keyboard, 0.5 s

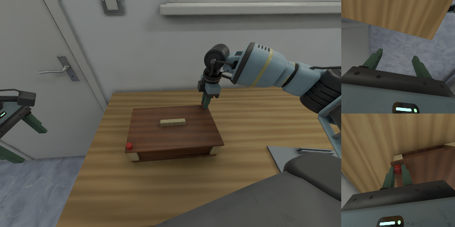R 156 371 432, 0 100 0, 9 0 -100, 19. L -383 295 180, 0 100 -1, 8 -1 -100, 81. Base. Head -18 45. Camera 487, 0 71 71, 100 0 0

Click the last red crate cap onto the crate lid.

R> f5 x19
